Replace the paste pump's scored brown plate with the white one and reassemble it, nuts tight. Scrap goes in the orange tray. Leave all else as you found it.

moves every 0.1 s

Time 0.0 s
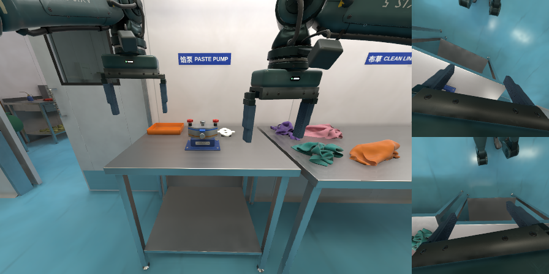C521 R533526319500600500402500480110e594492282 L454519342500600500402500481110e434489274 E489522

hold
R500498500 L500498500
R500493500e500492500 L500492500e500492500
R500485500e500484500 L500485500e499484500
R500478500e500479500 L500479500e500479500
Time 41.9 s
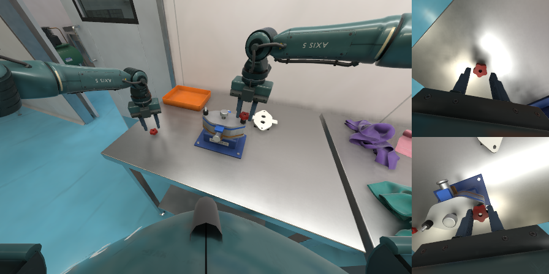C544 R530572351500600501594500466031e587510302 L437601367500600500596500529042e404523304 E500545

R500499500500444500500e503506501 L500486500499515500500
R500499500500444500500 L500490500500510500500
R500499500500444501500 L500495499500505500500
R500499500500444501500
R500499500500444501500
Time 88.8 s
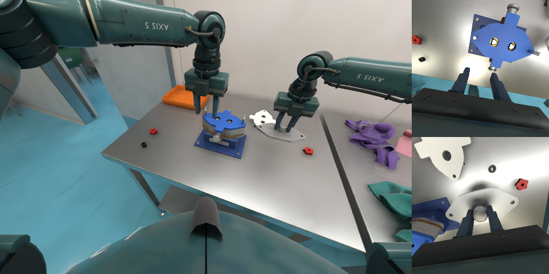C544 R566586348499600500594500465029e611525288 L499566345500600500593500464046e433504305 E500545

R499543499 L536492497
R499531499 L524499498
R499517499 L511506499
R499505500 L503506500
hold
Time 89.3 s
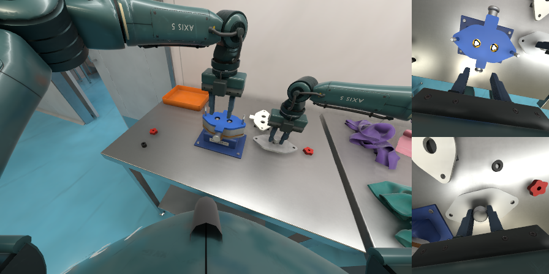C544 R566599348499600500594500465029e611530289 L508566344500600500593500464046e443505306 E500545

R500497500
L500500499
R500498499 L500502499
R500504499 L500511500
R499509499 L500521500
R499509500 L500530499
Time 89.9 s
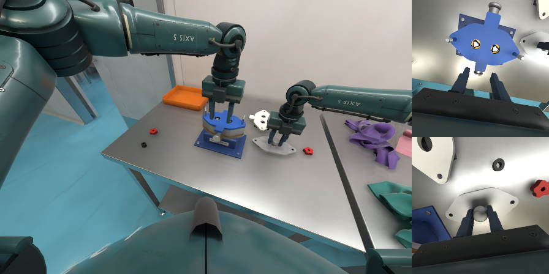C544 R566602348499600500594501465029e611532290 L508573344500600500593500464046e443507307 E500545

R499504500 L500532499
R500501499 L499525499
L500516500
L500507500
hold
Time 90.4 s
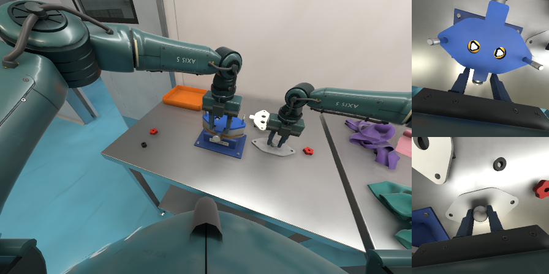C544 R566603348499600500594501465029e611532290 L508583344500600500593500464046e443512309 E500545

hold
R500500500500500500517 L500499500501500500460
L500500500501500500460
L500500500500500500460
hold
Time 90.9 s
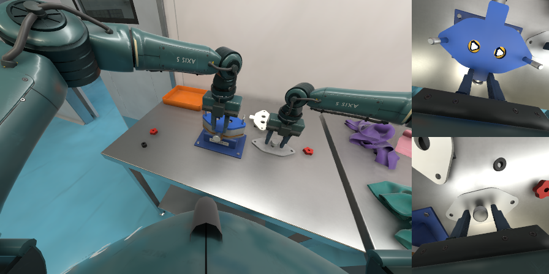C544 R566603348499600500594501465046e611532290 L509582344500600501593500464029e443512309 E500545

R500498500 L500499500
R500487500 L500494500
R500474500 L500486500
R500469499 L500476499
R500471500 L500469499
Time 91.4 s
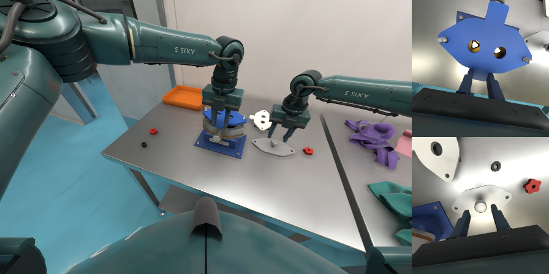C544 R566593348499600500594501465046e612529289 L508575344500600500593500464029e443510309 E500545

R500482500 L500470500
L500477500
L500487500
hold
hold
hold
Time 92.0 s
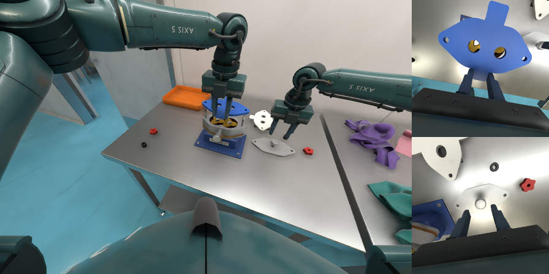C544 R566590348499600500594501465046e612528289 L508567344500600500593500464029e443506307 E500545

R500491500500494500540 L492499506
R500480500500489500540e500491498 L482499513
R497467501501485500540e498486499 L470499522
R492460502500483500540e494484502 L463500528
R482458504500482500540e488484508 L458500531
